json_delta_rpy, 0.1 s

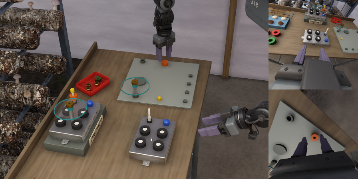R 171 -594 56, 1 -1 -100, -97 -24 -1, 44. L 276 10 162, 66 -56 -50, -64 -77 0, 48. Base. Camera 798 893 1111, -24 -75 -61, -94 33 -5

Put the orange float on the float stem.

{"right": {"position": {"x": -0.8, "y": -0.2, "z": -2.8}}}
